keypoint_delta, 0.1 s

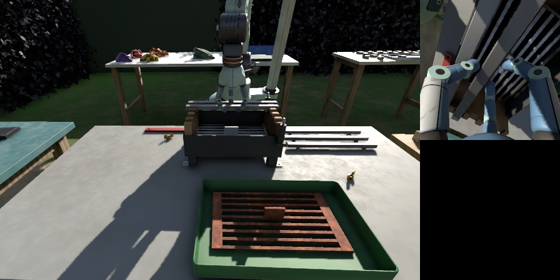R 71 279 720, 2 99 17, -5 17 -98, 39, tips 0 -27 146, 24 14 147, -24 14 147. Base. Camera 451, -1 50 87, 100 2 0

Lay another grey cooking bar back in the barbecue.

R503476501499499504499501495t500495501i500500500m500500500
